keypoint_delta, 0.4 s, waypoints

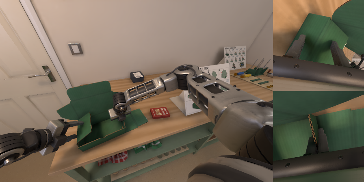R -103 464 362, -15 95 29, 89 0 46, 3. L -284 402 247, 28 68 68, 42 -72 55, 61. Base. Head -29 35. Camera 484, 0 58 82, 100 0 0

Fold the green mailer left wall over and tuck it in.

R500509503506502498498502494 L527492523485543477450507486 B500500500
